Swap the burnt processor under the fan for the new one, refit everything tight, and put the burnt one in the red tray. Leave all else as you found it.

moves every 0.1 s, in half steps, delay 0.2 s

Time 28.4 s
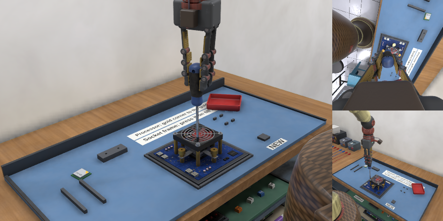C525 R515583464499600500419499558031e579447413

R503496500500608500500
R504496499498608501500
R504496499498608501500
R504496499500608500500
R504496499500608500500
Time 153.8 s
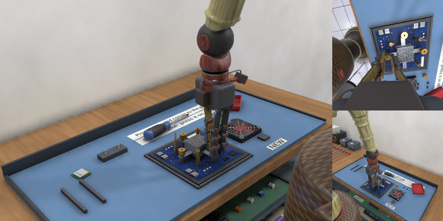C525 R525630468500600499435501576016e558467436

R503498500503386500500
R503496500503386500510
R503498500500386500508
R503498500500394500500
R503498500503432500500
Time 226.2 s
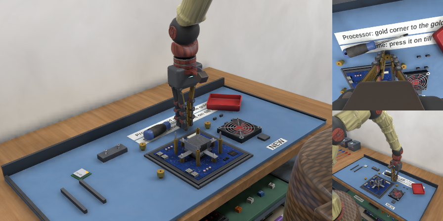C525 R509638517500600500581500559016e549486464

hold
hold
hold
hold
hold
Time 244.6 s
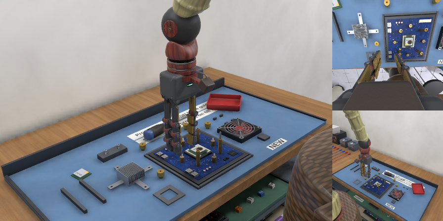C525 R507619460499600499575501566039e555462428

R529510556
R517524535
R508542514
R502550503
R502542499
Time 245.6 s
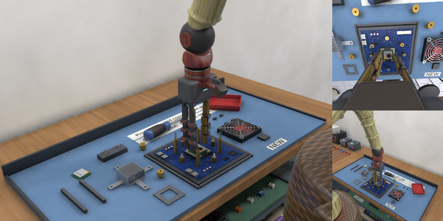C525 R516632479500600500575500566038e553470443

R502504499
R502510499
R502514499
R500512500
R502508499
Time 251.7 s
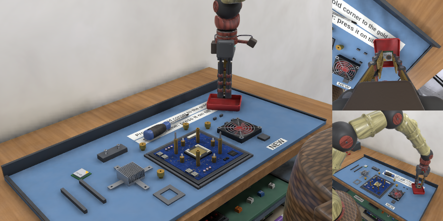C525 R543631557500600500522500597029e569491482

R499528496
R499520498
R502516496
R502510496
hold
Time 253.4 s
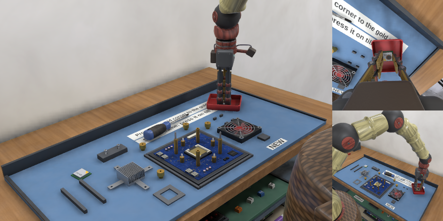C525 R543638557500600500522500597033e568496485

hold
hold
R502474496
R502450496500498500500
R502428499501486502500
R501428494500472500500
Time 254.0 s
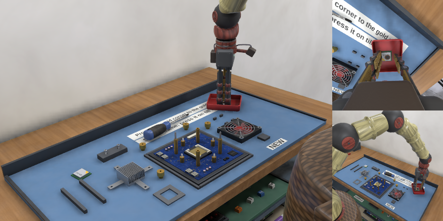C525 R543637557500600500522500598040e568495484

R493434491500466500500
R478450479499464498500
R459470461499460498500
R440486443500456500500
R427494430500454500500
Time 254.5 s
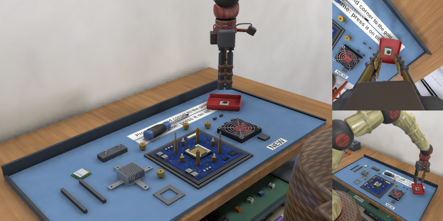C525 R541621555500600500499500600040e569485477

R423496423500450500500
R420496423500448500500
R421498425498448501500
R422496426498450501500
R424498425498450501500
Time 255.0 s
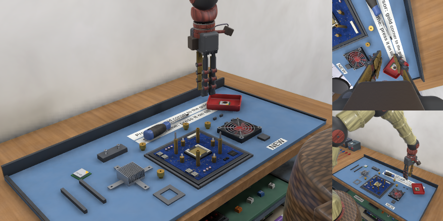C525 R520619536500600501452500588040e558479466

R423498423498448501500
R423498423498448501500
R424496425500450500500
R424496425500450500500
R424496425498448501500
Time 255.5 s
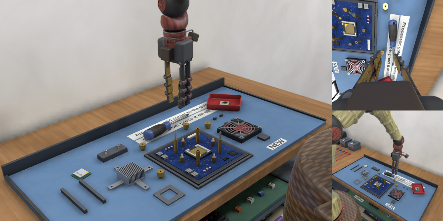C525 R501620518500600500420500560040e549478458

R424496425498448501500
R424496425500450503500
R423496423500450503500
R424496425498448501500
R424496425498448501500
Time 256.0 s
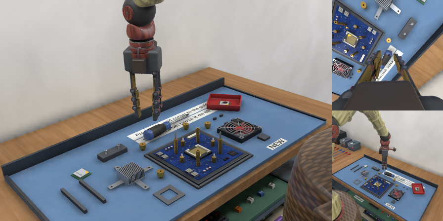C525 R480619498501600501401500517040e539478448

R424498425498450501500
R424496425498450501500
R424496425498448501500
R425496427500450503500
R432500432500454503500
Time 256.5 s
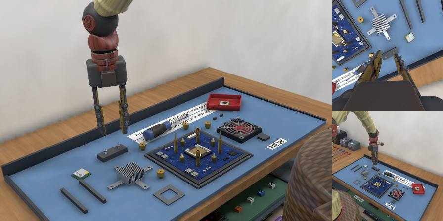C525 R459620478501600500405501470040e528481438

R443504443498458501500
R462522461498460501500
R477536477500464503500
R493542491498472501500
R500532497500482500500
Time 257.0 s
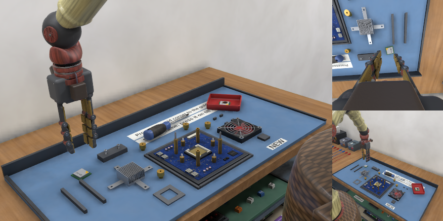C525 R442622463501600500425501434040e519486431

R504518499501490502500
hold
hold
hold
hold
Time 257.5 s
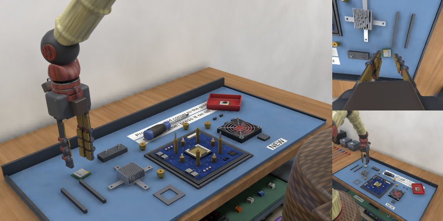C525 R441630461500600500437500423040e516491431

hold
R503496500
R506496501
hold
hold
hold
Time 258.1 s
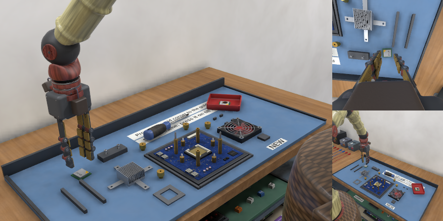C525 R441630461500600500437500423040e516491431

R501514502500502500495
R500532503
R501538502
R500530503
R503520500
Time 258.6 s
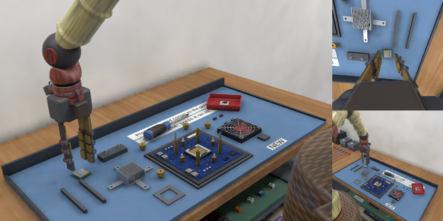C525 R441633462500600500436500423040e514493432

R504514499
R502504499
hold
hold
hold
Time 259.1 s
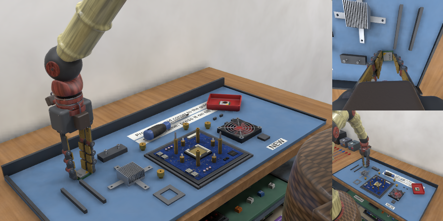C525 R441639462500600500436500423035e512497433

R503496500500500500488
hold
hold
hold
R503496498
hold
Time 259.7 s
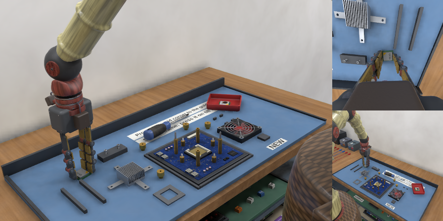C525 R441639462500600500436500423034e512497433

hold
hold
R503496500500500500492
hold
hold
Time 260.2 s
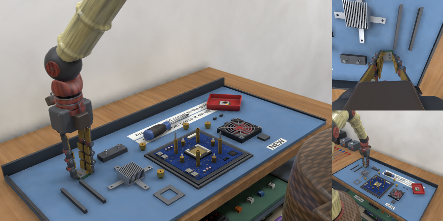C525 R441639462500600500436500423029e512497433

R502480499
R503464498
R502452499
R504450499500502500504
R503442500500514500500
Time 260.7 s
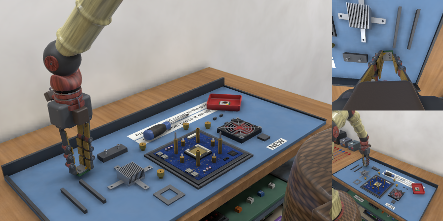C525 R441634462500600500436500423029e514494432

R506434501500528500500
R517440502500534500500
R531452504500536500500
R554472511497538500500
R578486518497542500500
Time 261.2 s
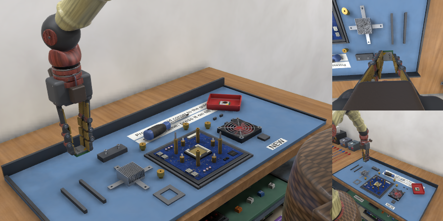C525 R443621462500600501422500437029e519486430

R596496522499548498500
R604496523502552499500
R607496520502552499500
R606496522500552500500
R604496523499552498500
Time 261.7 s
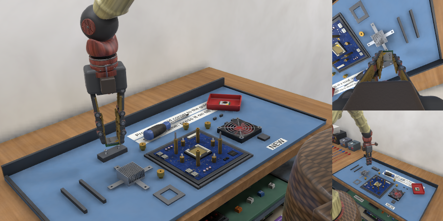C525 R465619468499600500403499476029e531476432

R607498523499552498500
R607498523500552497500
R606498522500552497500
R603496521500550497500
R600496521502548499500
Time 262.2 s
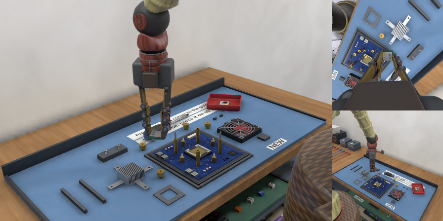C525 R492619474499600500403499524029e546468434

R588498518500544500500
R569504514499536498500
R544518511500530497500
R525534506500528497500
R511546501502528499500
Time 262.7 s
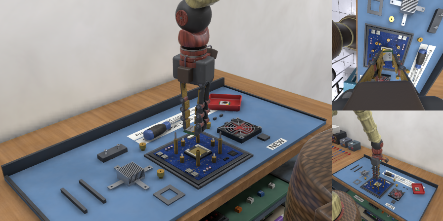C525 R515620479499600500421500561029e558464437

R503550500501526502500
R502542499501518502500
R503528498
R502512499
hold
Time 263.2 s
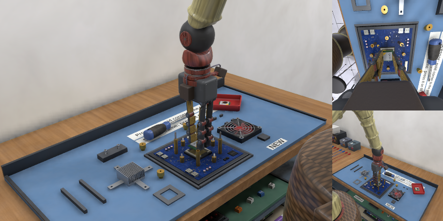C525 R516632479500600500434500575029e553470442

hold
hold
R503500500
R503502500
R504504499
R503504500
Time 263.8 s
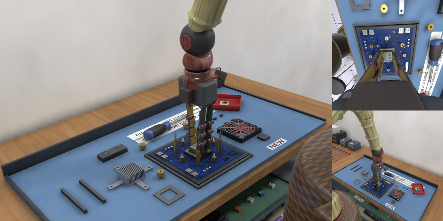C525 R516633479500600500434500575029e552472443

R503506500
R502504499
hold
R503500498
hold
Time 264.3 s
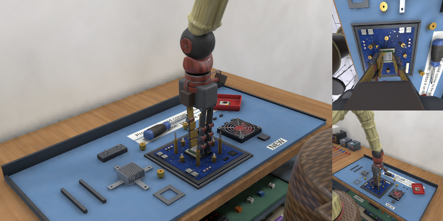C525 R516635479500600500434500575029e552473444

hold
R503500500500500500510
hold
hold
hold
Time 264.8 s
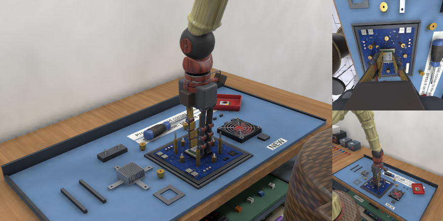C525 R516635479500600500434500575029e551473444

hold
hold
R505500496
hold
hold
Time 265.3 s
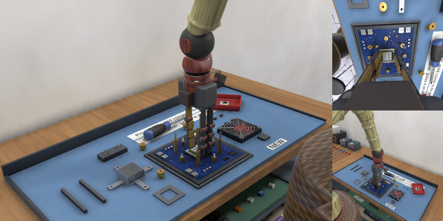C525 R516635479500600500434500575039e551473444

hold
R503476498
R503452498500502500500
R503434500500516500500
R505436496498532501500
R498446491498536501500
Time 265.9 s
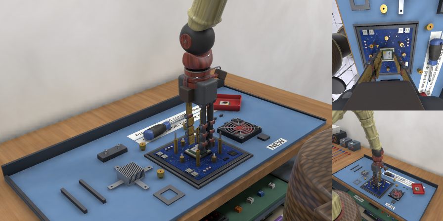C525 R516631479500600500434500575039e554470441

R492462481500536500525
R481480459500540500500
R472492438500546500500
R465498419497556500500
R460496410498562501500
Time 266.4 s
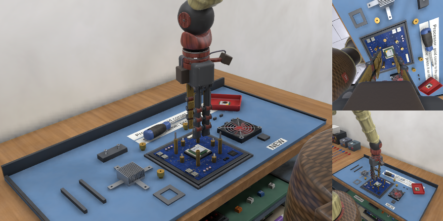C525 R514619475499600500461499592040e558463434

R457496406498566501500
R459496405498566501500
R462498413498560501500
R467502425498554501500
R477514444497550502500
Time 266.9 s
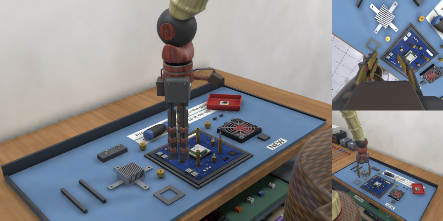C525 R502619449500600501522499598064e552462421

R485530464497548502500
R494550482497546502500
R498564491498546501500
R502558496498538501500
R502540499498528501500
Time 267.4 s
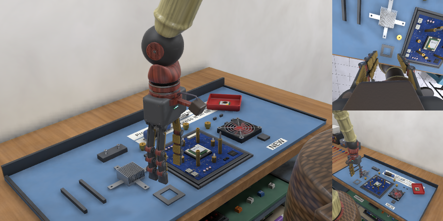C525 R497628438500600500562500578064e543468420

R504516499
R503502500501504502500
hold
hold
R502506499
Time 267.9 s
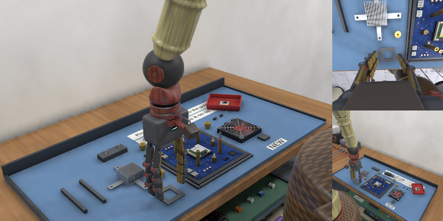C525 R497635438500600500575500566064e540472421

R502514499
R502518499
R502516499
R503508500
R503500500
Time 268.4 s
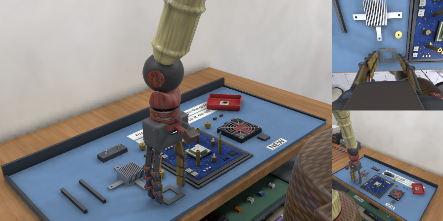C525 R496638438500600500575500566064e538474422

R503496500500500500490
R503498498500500500470
R502496499
hold
hold
hold
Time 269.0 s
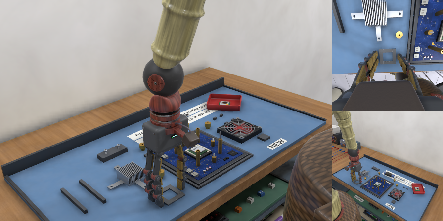C525 R497640438500600500575500567064e537475422

R503498500
hold
hold
hold
hold
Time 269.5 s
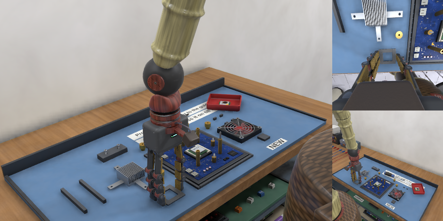C525 R497640438500600500575500567053e537475422

hold
R503488500
R503476500
R502450499
R504430499
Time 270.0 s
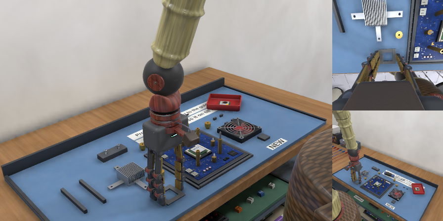C525 R497639438500600500575500567053e537474422

R504422502
R508428507
R512446521
R518466536
R531484559
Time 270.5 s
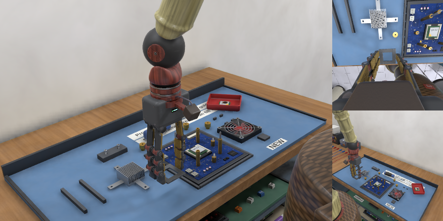C525 R497623439499600500575500567053e548464418

R540492578
R547496590
R547496593
R547498593
R545498587
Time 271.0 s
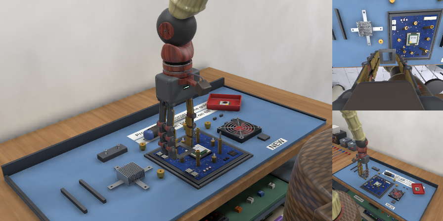C525 R505619456500600499575501567053e555462425

R538500575
R529502556
R519518534
R511534517
R505548506
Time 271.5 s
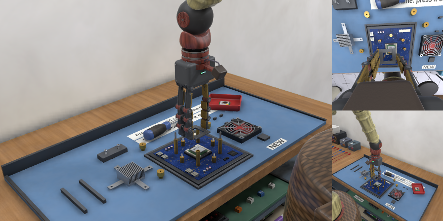C525 R515620476500600499575501566053e558464435

R504550502
R503540500
R503528498
R502512499
R503502498
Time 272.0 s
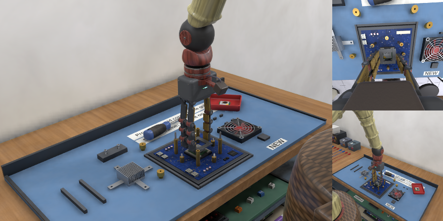C525 R516631479500600500575500567053e553471442

hold
hold
R502500499
R500502500
R503504500
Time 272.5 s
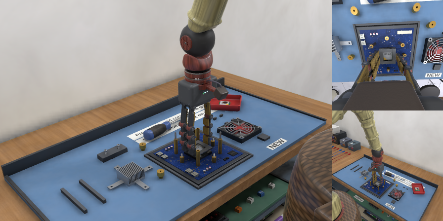C525 R516633479500600500575500567053e552472443

R503502500
hold
hold
R502500499
R503502500
hold
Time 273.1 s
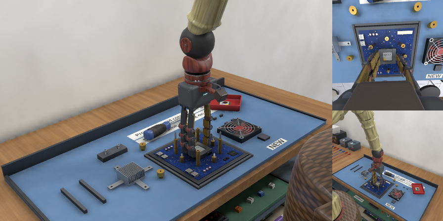C525 R516635479500600500575500567053e552473443

hold
R502504499
R502508499
R502512499
R502516499
hold
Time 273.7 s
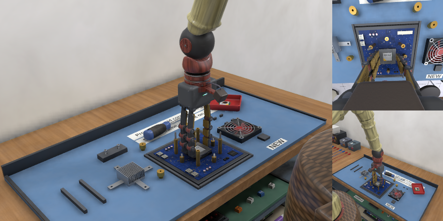C525 R516635479500600500575500567053e551473444

R503516500
hold
hold
R502510499
R502504499
